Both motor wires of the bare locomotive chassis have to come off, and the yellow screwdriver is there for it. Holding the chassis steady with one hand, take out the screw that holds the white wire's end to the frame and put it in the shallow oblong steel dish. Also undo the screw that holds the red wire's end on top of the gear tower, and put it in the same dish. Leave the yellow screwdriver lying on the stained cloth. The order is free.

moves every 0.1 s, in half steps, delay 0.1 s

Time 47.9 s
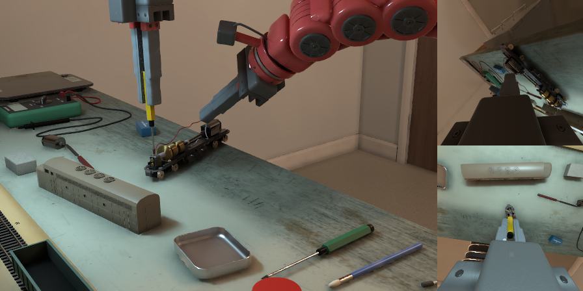C519 R476548427500600500431500573010e507460461 L493563458438562548501561421000e585520420

R503500500500408500500
R503500500500412500500
R503500500500436500500
hold
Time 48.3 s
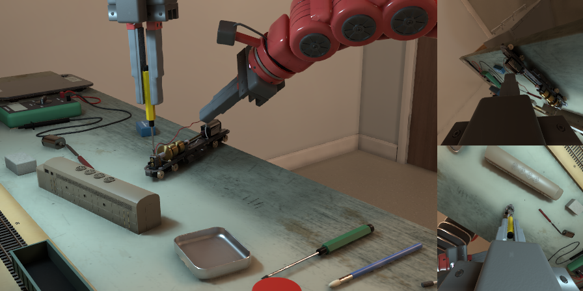C519 R476548427500600500405500530010e507459461 L493563458438562548501561421000e585520420

hold
hold
hold
hold
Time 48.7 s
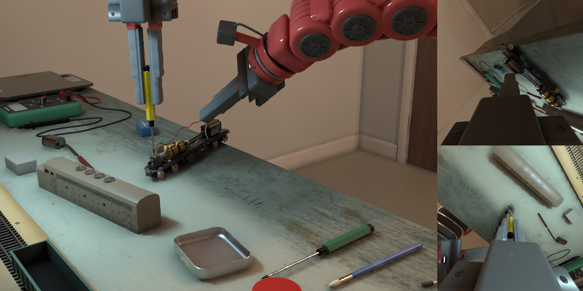C519 R476548427500600500402500521010e507459461 L493563458438562548501561421000e585520420

R502494501
R502488501
R502486501
hold
